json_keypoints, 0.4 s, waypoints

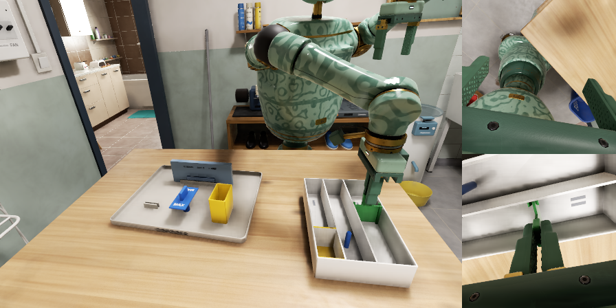R 609 -308 76, -1 0 -100, -81 59 0, 7. L 411 -27 333, 0 0 -100, 0 -100 0, 110. Base. Camera 877 -757 424, -81 37 -45, 45 89 -7
{"right": {"points": [610.0, -307.2, 195.7, 620.1, -315.6, 75.7, 598.3, -299.8, 75.8]}, "left": {"points": [411.1, -26.9, 453.3, 411.1, -91.9, 333.2, 411.0, 38.1, 333.3]}, "base": [0.0, 0.0, 0.000]}

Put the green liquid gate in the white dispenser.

{"right": {"points": [610.6, -307.5, 195.1, 625.9, -319.5, 75.0, 593.6, -296.1, 75.2]}, "left": {"points": [411.1, -27.0, 453.2, 411.1, -91.9, 333.2, 411.0, 38.1, 333.3]}, "base": [0.1, 0.0, 0.000]}
